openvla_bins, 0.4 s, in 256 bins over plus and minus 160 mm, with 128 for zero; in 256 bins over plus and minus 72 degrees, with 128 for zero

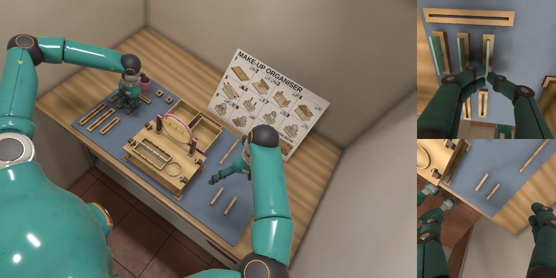R 90 126 867, -17 53 83, 98 -1 21, 126, tips 0 -81 142, 12 80 143, -12 79 144. L -323 -140 1167, -25 48 84, 80 59 -10, 0, tips 0 7 144, 12 -6 146, -12 -6 146. Base. Camera 1020, 17 -52 -84

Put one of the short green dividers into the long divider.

128 128 128 128 128 128 255 128 128 128 128 128 128 128 128 128 129 126 123 128 128 128 1 128 128 128 128 128 128 128 128 128 128 128 128
